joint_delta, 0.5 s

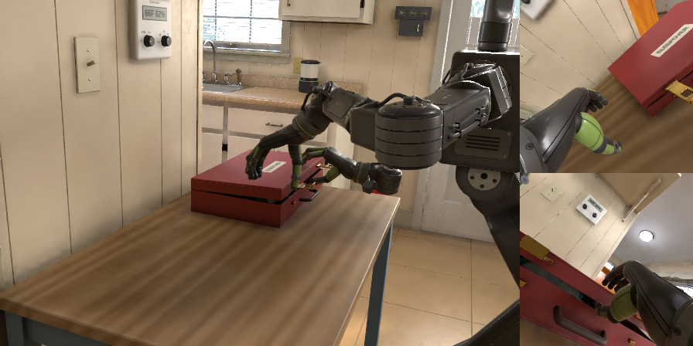R joints 44 24 -100 114 -58 -98 95, 440 -28 93, 87 -1 -50, 50 1 87, 37, tips 15 21 124, 21 72 125, 4 73 125, -13 73 122, -28 75 109. L joints 65 75 -69 134 49 -66 57, 428 256 150, 9 -1 -100, -99 13 -9, 78, tips 14 -1 124, 21 -93 125, 4 -93 125, -13 -93 122, -28 -95 107. Torso joints 447. Base. Camera 75 1256 461, 35 -90 -27, -93 -38 4

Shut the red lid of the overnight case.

R493499496499492496502499t501501500i500500500m500500500r500500500l500500500 L500500500499500500500499t500499500i500500500m500500500r500500500l500500500 B500500500
